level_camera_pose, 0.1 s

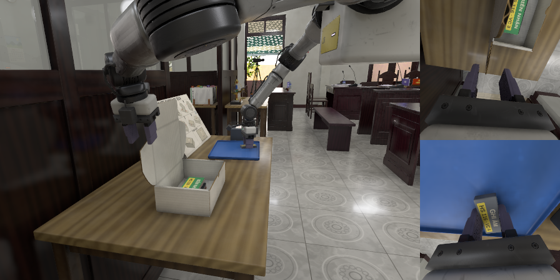R 191 374 1296, 0 100 0, -13 0 99, 32. L -174 153 630, 6 97 25, 97 0 -23, 40. Base. Camera 1172, -1 26 97, 100 3 0
R548594574500600500487500599032 L456538407506597525597500477040 B500500500

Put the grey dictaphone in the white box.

R545582571500600500487500599027
